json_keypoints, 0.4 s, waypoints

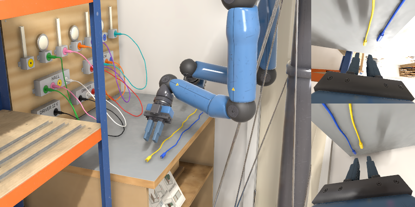R 364 -302 79, 1 -71 -70, 100 0 0, 24. L 363 268 77, 4 71 -70, -100 5 -1, 24. Base. Camera -216 1583 690, 37 -87 -32, -92 -39 -2
{"right": {"points": [363.0, -216.6, 163.0, 341.7, -301.9, 78.4, 385.7, -301.7, 78.6]}, "left": {"points": [357.6, 182.8, 161.3, 340.6, 269.1, 76.7, 384.6, 266.8, 76.9]}, "base": [0.0, 0.0, 0.000]}

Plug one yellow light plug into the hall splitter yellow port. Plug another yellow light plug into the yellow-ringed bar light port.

{"right": {"points": [364.9, -233.8, 103.3, 342.5, -318.7, 18.5, 386.5, -318.9, 18.5]}, "left": {"points": [359.3, 203.4, 104.1, 341.7, 289.0, 18.9, 385.7, 286.7, 18.9]}, "base": [0.2, -0.1, 0.000]}
